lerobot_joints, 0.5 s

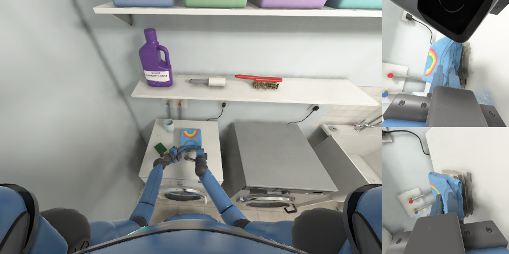R joints -29 -3 87 -48 -34 147, 564 -58 112, 88 1 -47, -47 0 -88, 13. L joints -6 -2 82 64 -35 -146, 563 50 112, 70 -59 -39, -48 0 -88, 13. Torso joints 841. Base. Camera 107 0 912, 63 0 -77, 0 -100 0
{"right_j1.pos": -28.6, "right_j2.pos": -3.3, "right_j3.pos": 86.8, "right_j4.pos": -47.6, "right_j5.pos": -34.3, "right_j6.pos": 146.8, "right_grip.pos": 14, "left_j1.pos": -5.8, "left_j2.pos": -2.4, "left_j3.pos": 82.4, "left_j4.pos": 64.3, "left_j5.pos": -35.2, "left_j6.pos": -146.2, "left_grip.pos": 14, "t1.pos": 840.8, "forward.pos": 0.0, "left.pos": 0.0, "turn_left.pos": 0.0}

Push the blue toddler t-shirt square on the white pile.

{"right_j1.pos": -25.6, "right_j2.pos": 2.2, "right_j3.pos": 89.6, "right_j4.pos": -29.9, "right_j5.pos": -44.0, "right_j6.pos": 128.2, "right_grip.pos": 9, "left_j1.pos": -4.8, "left_j2.pos": 2.8, "left_j3.pos": 84.6, "left_j4.pos": 50.2, "left_j5.pos": -43.9, "left_j6.pos": -127.2, "left_grip.pos": 10, "t1.pos": 840.8, "forward.pos": 0.0, "left.pos": -0.2, "turn_left.pos": 0.0}
